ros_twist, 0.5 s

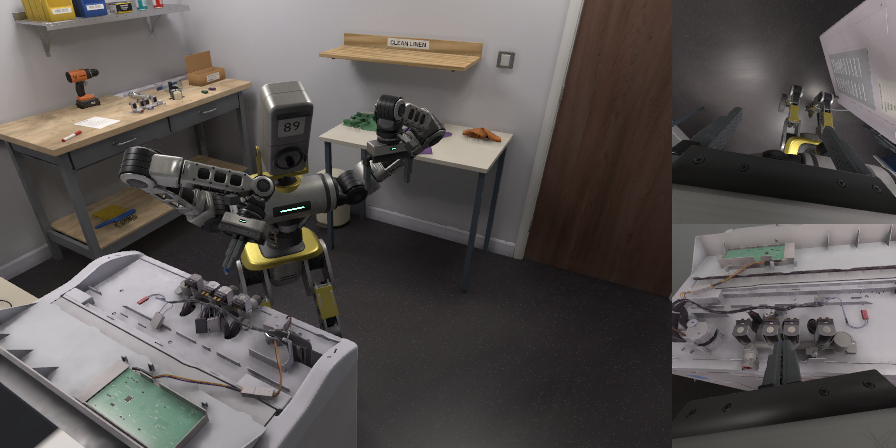R 360 -229 90, 57 -57 -59, -66 -75 9, 0. L 259 240 173, 0 0 -100, 0 -100 0, 110. Base. Camera 1273 -297 726, -80 30 -52, 36 93 -2

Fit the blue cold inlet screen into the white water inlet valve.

right_twist: {linear: {x: -0.039, y: 0.055, z: -0.080}, angular: {x: -0.45, y: -0.55, z: -0.16}}
right_gripper: {position: 0.000}
left_twist: {linear: {x: 0.000, y: 0.000, z: 0.000}, angular: {x: 0.00, y: 0.00, z: 0.00}}
left_gripper: {position: 0.110}
cmd_vel: {linear: {x: 0.000, y: 0.000}, angular: {z: 0.000}}
